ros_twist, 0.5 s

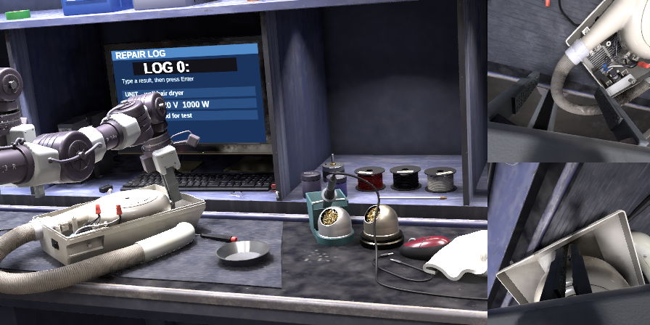R 752 -323 981, 14 -14 -98, -71 -70 -1, 11. L 508 -79 1078, 0 0 -100, 0 -100 0, 104. Camera -829 -1184 1507, 89 38 -24, 37 -92 -10

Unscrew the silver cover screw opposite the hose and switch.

right_twist: {linear: {x: -0.005, y: -0.003, z: 0.001}, angular: {x: -0.06, y: -0.07, z: -0.59}}
right_gripper: {position: 0.011}
left_twist: {linear: {x: 0.000, y: 0.000, z: 0.000}, angular: {x: 0.00, y: 0.00, z: 0.00}}
left_gripper: {position: 0.104}
